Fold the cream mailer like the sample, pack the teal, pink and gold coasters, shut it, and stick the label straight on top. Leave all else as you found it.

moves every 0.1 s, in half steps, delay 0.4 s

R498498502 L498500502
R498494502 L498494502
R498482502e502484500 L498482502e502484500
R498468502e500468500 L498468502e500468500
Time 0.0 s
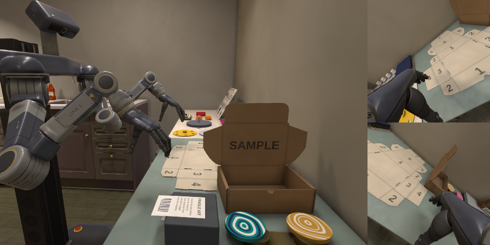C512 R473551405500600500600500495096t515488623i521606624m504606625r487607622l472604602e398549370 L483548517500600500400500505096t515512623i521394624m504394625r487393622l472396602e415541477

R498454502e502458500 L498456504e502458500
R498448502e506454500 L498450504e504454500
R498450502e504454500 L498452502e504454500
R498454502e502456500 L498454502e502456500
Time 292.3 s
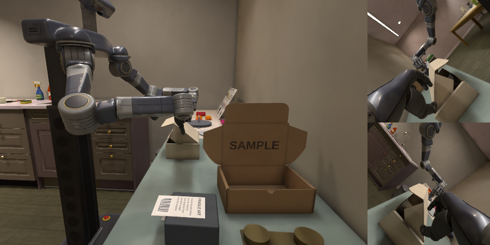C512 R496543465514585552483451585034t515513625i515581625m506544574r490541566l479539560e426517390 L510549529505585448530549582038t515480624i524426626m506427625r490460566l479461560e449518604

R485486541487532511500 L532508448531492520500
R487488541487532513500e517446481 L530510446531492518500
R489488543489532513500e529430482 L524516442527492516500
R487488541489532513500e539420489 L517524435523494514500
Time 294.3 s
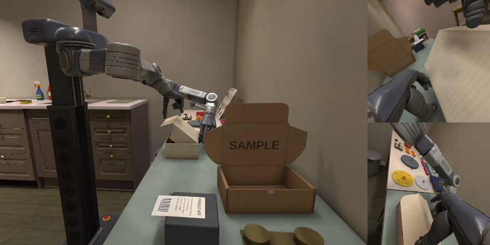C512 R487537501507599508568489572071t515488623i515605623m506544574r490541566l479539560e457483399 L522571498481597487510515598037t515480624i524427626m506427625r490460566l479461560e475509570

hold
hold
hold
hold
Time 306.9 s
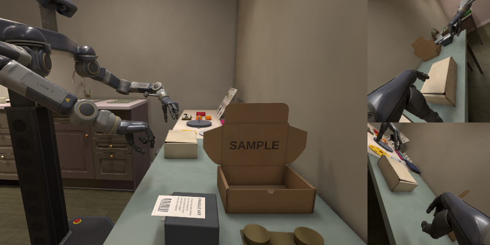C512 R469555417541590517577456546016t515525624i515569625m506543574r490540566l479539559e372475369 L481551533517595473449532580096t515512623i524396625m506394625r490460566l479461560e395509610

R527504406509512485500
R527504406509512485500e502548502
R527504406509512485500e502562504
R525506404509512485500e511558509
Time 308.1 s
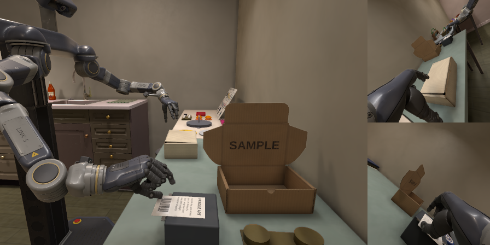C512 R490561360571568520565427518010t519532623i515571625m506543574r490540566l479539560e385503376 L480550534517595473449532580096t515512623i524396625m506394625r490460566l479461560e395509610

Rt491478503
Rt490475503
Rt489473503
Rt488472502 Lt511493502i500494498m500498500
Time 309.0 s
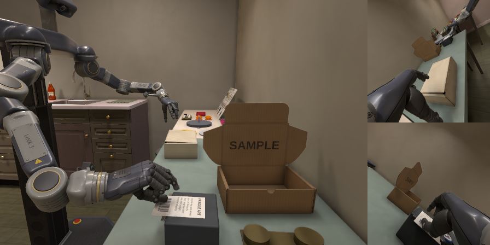C512 R491561359571567520565426517009t519533622i515571625m506543574r490540566l479539560e387505377 L480551534517595472449533580096t517511624i524395625m506393625r490460566l479461560e395509610

Rt485464499 Lt484476486i500494494m500492492r499460481l489456489
Rt485464499 Lt492496499i498499499m500498498r500487489l498487492
Rt485464499 Lt497511509i492527518m499528517r500511508l499502502
Rt486464498 Lt489524513i491563527m499582514r503561517l503528512
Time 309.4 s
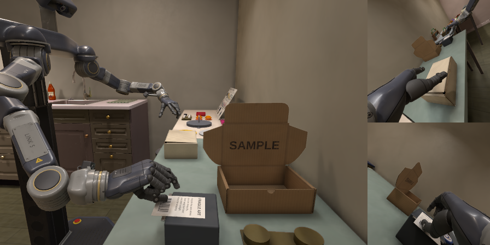C512 R491560359571567520565426517011t518531623i515571625m506543574r490540566l479539560e387505377 L480551534517595472449533580051t579425591i526365606m505354610r484400621l473430604e395509610

Rt485464498 Lt479537509i493576520m502601476r506595489l512566499
Lt467545497i498560505m503573452r507581456l515571471
Rt486467498 Li500531497r504540450l508545458
Rt486468499 Lt484518493l505513468
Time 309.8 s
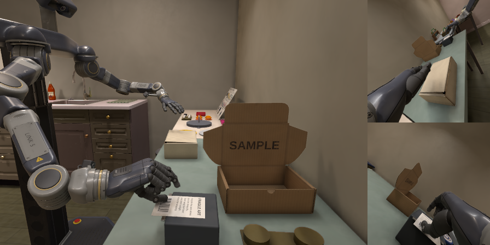C512 R491560360571567520565426516014t516528623i515571625m506543574r490540566l479539560e387504377 L480551534517594472449533580019t558405582i521375614m504366617r483367607l462386594e395509610

Rt486469499 Lt493507497i500504499m500501495l503500488
Rt486470499 Lt497502498i500504499r500500496l501500496
Rt486471499 Lt498502499i500503499m500500499
Rt486472499
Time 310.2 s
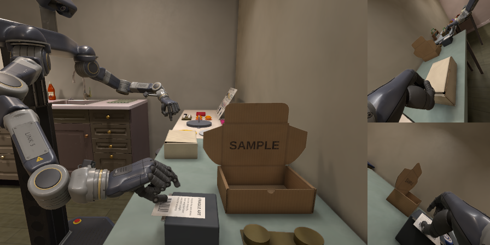C512 R491560360571567520565426516014t516528623i515571625m506543574r490540566l479539560e387504377 L480551534517594472449533580000t527451583i516446626m506456577r490460572l476461567e395509610

Rt486472500
Rt486473500
Rt487473500
hold
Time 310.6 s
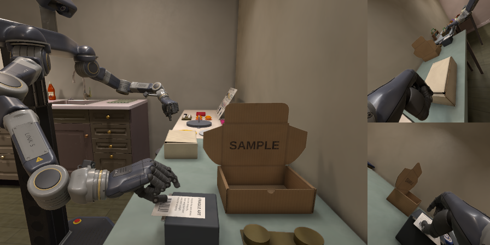C512 R491560359571567520565426516012t516530622i515571625m506543574r490540566l479539560e387504377 L480551534517595472449533580000t521456580i517452625m506457574r490460566l477461560e395509610

hold
Rt489473501
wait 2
Rt490473502
hold
Rt491473502
hold
R495522492496502502500
R477522492496514502500t491472501
R457522491498526502500
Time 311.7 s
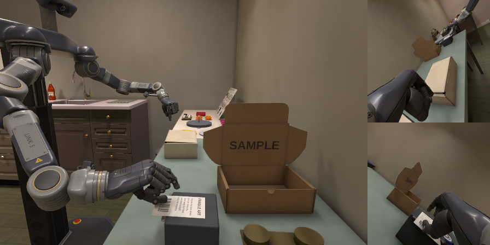C512 R491560359571567520565426517011t515531621i515571625m506543574r490540566l479539560e387505377 L480551534517595472449533580000t521456580i517452625m506457574r490460566l477461560e395509610

R440520492498530502500t494470502
R438518495498532502500
R440516500498532502500t499471503
R448498502500530500500t506507502
R466494503500518500500t507517501
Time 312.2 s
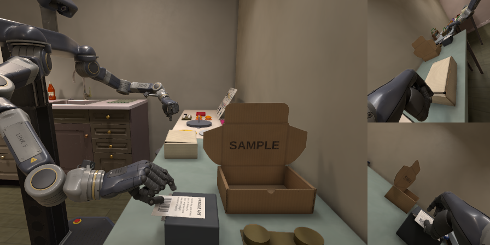C512 R486561358573567511567426509010t510532620i515571625m506543574r490540566l479539560e372504373 L481551534517595472449533580000t521456580i517452625m506457574r490460566l477461560e395509610

R486494503t506518501
R498498502
R500500500500500500500
R498500500
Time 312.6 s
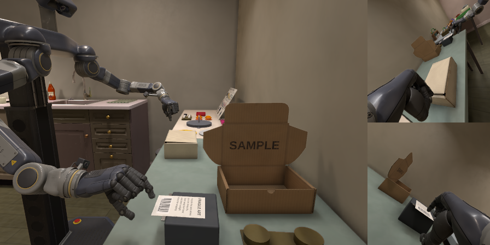C512 R474564357573568494568427494033t511509624i515571625m506543574r490540566l479539560e353512376 L481550533517595473449532580000t521456580i517452625m506457574r490460566l477461560e395509610

R498498502t500502500i500499500
R512500503t500504499i500495499
R530502502500502500500t500503500i500498500
R540504501t500504499i500497499
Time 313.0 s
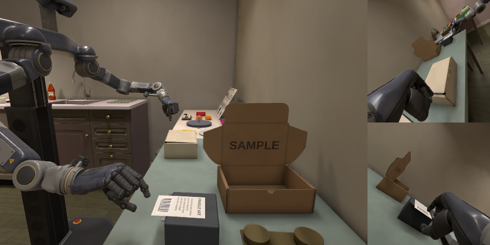C512 R474563357573568493568427494020t515522625i515571625m506543574r490540566l479539560e353512376 L481551533517595473449532580000t521456580i517452625m506457574r490460566l477461560e395509610

R536504499t500501500i500499500e542502497
R528502498t500501500i500499500
R520498497t500505499i500496499m500500499r500500499l500500499
R510496499t500502500i500497500m500500501r499500500l501500500
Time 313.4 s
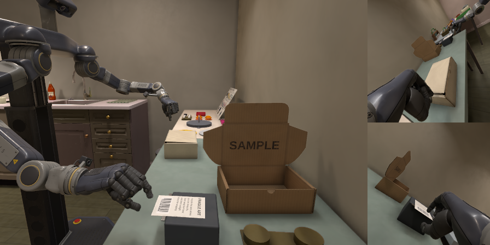C512 R477564357573568493568427493015t515525624i515568625m506543574r490540566l479539560e356513376 L480550533517595473449532580000t521456580i517452625m506457574r490460566l477461560e395509610

R502498500t500503500m500501500
Rt500499501i500501501m500500501r500500501
Rt500501500i500499500
R498498502t500506499i500495499m500500498r500500498l500500499
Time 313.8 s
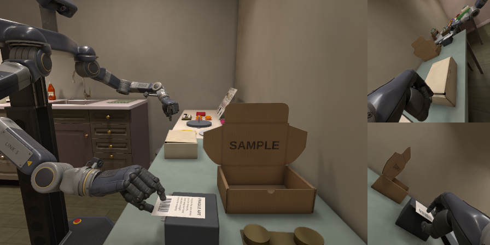C512 R484564357573568493568427493012t515528624i515567625m506543574r490540566l478539559e363513376 L481551533517595473449532580000t521456580i517452625m506457574r490460566l477461560e395509610

Rt500503500i500496500m499500500r500500499l499500500
Rt500501500i500501500m500500501r499500500l500499500
Rt500504499i500497499m500500499r500500499l500500499
Rt500499500i499500500m500500501r500500501l501500500
Rt500504499i500495499m500500499r500500499l500500499
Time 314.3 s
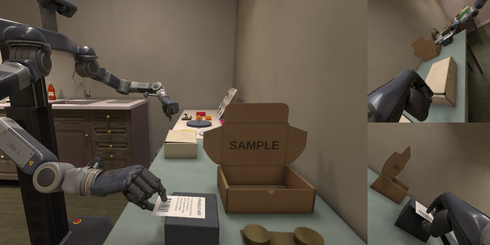C512 R485564356573568493568427493008t515531624i515564625m506543574r490540566l479539559e364513376 L481551533517595473449532580000t521456580i517452625m506457574r490460566l477461560e395509610

Rt500507498i501492498m500500497r500500497l500501498
Rt501510497i502490497m500500497r500500497l501500497
Rt500496502i500503502m500500502r500500502l501500501
Rt500497501i499504501m500500503r500500503
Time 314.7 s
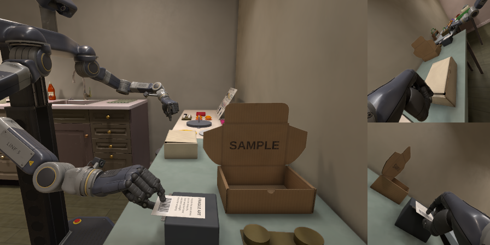C512 R485564356573568493568427493003t515534624i515562625m506543574r490540565l479539559e364513376 L481551533517595473449532580000t521456580i517452625m506457574r490460566l477461560e395509610

Rt500502500i500498500m500501500r500501500l500500501
Rt501510497i501490497m500500497r500500497l500500497
Rt501510497r500500497l501500497
R498496502t499497501i499504501m500500502r500500502l500500502
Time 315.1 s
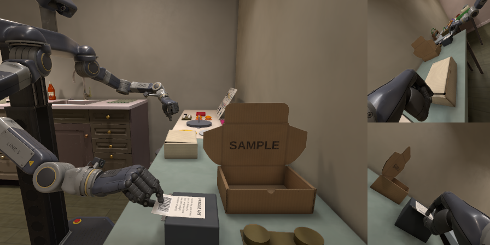C512 R485564356573568493568427493000t515537623i516558624m506543573r490540564l479539558e364513376 L481551533517595473449532580000t521456580i517452625m506457574r490460566l477461560e395509610

Rt500501500i500499500m500500502r500500502l500500502
Rt501505499i501494498m500500498r500501499l500501499
R498498500t501509497i501491497r500500497
Rt501509497
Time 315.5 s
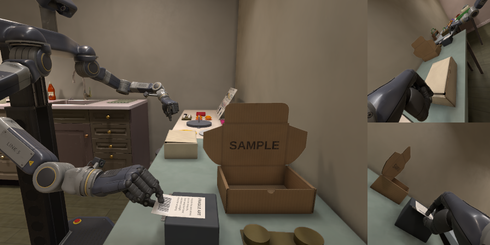C512 R485564356573568493568427493000t516540623i516556624m506543571r490540562l479539556e363513376 L481551533517595473449532580000t521456580i517452625m506457574r490460566l477461560e395509610

R500496500i501492497m500500497r500500497l501501498
R502492500m500500497l500501498
R506486500m500500497r500500497l500500498
R508480501i501492497m500500497r500501497l500500498
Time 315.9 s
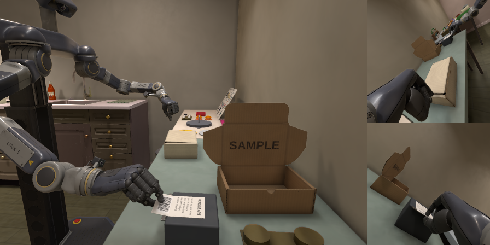C512 R485564356573568493568427493000t516541623i516556624m506543570r490541562l479540556e363513376 L481551533517595473449532580000t521456580i517452625m506457574r490460566l477461560e395509610

R512472499t500506498m500500497l500501498
R514466499m500500497r500501498l500501498
R512456501m500501498r499501498l500501498
R512450501m500501498
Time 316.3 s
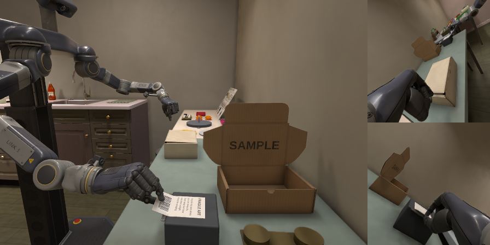C512 R485562356573568493568427493000t516542622i516555624m507544567r490541560l479541554e364512375 L481551533517595473449532580000t521456580i517452625m506457574r490460566l477461560e395509610

R512442499r500501499
R508440501
R500442502r500501500
R496446502
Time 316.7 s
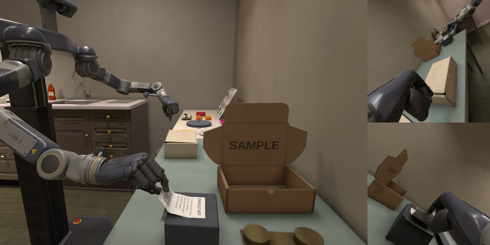C512 R489554356573568493568427493000t516543622i517554624m507544564r490542556l478542551e364507373 L481551533517595473449532580000t521456580i517452625m506457574r490460566l477461560e395509610

R494462502t501506498
R494480502
R496490500
hold
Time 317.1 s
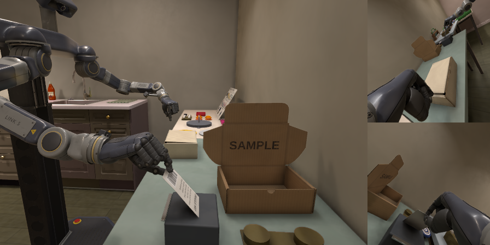C512 R490543356573568493568427493000t515543622i517554624m507545563r490543556l478542551e363503372 L481551533517595473449532580000t521456580i517452625m506457574r490460566l477461560e395509610

hold
hold
hold
hold
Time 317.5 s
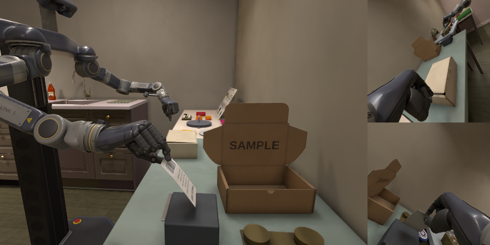C512 R490538356573568493568427493000t516543622i517554624m507545563r490543556l478542551e362500371 L481551533517595473449532580000t521456580i517452625m506457574r490460566l477461560e395509610

Re498518506
Re495530510
Re495528510
Re499524508
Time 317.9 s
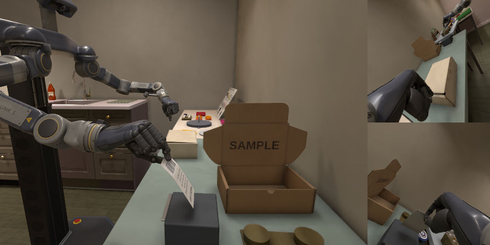C512 R490538356573568493568427493000t516543622i517554624m507545563r490543556l478542551e362500371 L481551533517595473449532580000t521456580i517452625m506457574r490460566l477461560e395509610

R498498502e499522508
Re499520508
Re501520508
Re501520508
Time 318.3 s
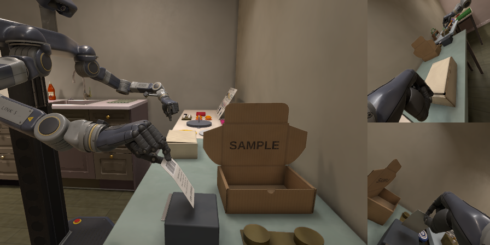C512 R490538356573568493568427493000t516543622i517554624m507545563r490543556l478542551e360505373 L481551533517595473449532580000t521456580i517452625m506457574r490460566l477461560e395509610

hold
hold
hold
R499498544
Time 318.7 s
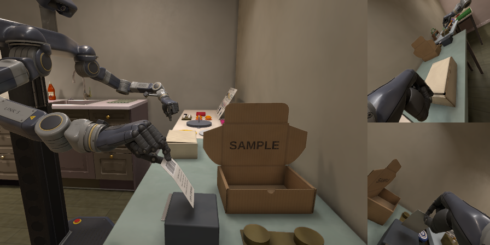C512 R490538356573568493568427493000t516543622i517554624m507545563r490543556l478542551e360510374 L481551533517595473449532580000t521456580i517452625m506457574r490460566l477461560e395509610

R499498588
R500496606500498500500
R500496604
R500498604
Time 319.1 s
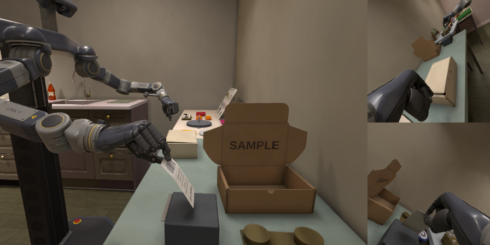C512 R490538356573568493568427493000t516543622i517554624m507545563r490543556l478542551e360510374 L481551533517595473449532580000t521456580i517452625m506457574r490460566l477461560e395509610

R500498602
R500498602502498498500
R502498602e515548541
R502498602e519546542
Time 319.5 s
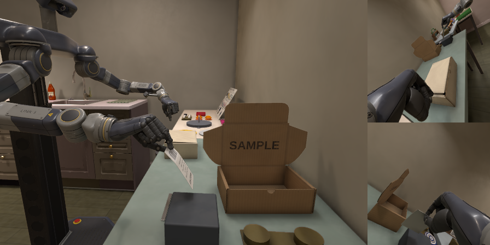C512 R490538379573568493568427493000t516543622i517554624m507545563r490543556l478542551e357522381 L481551533517595473449532580000t521456580i517452625m506457574r490460566l477461560e395509610

R500500602500498500500e521546548
R500500602
R500498602
R500498602502498500500
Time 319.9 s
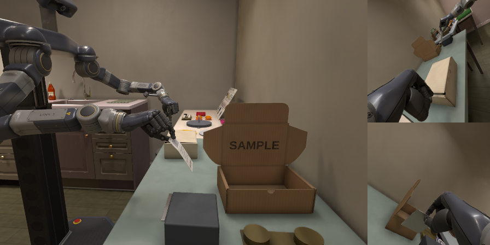C512 R491538398573568494568427493000t516543622i517554624m507545563r490543556l478542551e359530388 L481551533517595473449532580000t521456580i517452625m506457574r490460566l477461560e395509610

R501498600
R501498600e530530556
R500498602e532524553
R500498602502498500500e535518547
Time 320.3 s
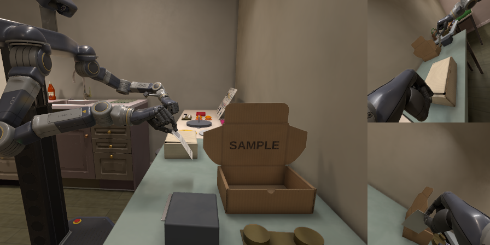C512 R491538424573568495568427493000t516543622i517554624m507545563r490543556l478542551e365543403 L481551533517595473449532580000t521456580i517452625m506457574r490460566l477461560e395509610

R501498600e539510539
R501500600e546502529
R501500600500498498500e554496524
R501500600e563492521
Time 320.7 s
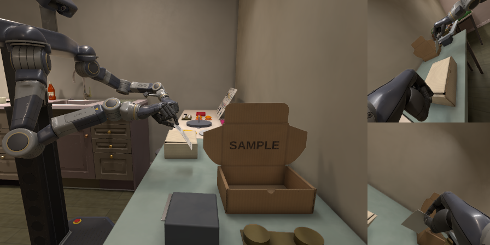C512 R492537443573568496568427494000t516543622i517554624m507545563r490543556l478542551e370548413 L481551534517595473449532580000t521456580i517452625m506457574r490460566l477461560e395509610

R503502600e570486523
R503506600e572482529
R503510598e569480537
R503516594e563478543
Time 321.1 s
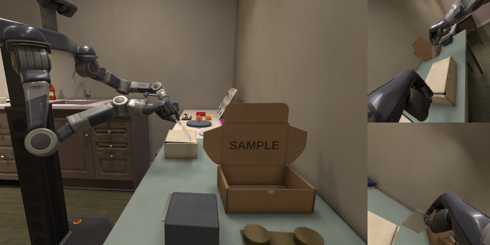C512 R492538468573568497568427494000t516543622i517554624m507545563r490543556l478542551e383548421 L481551534517595473449532580000t521456580i517452625m506457574r490460566l477461560e395509610

R504518587
R502510552
R499502516
hold
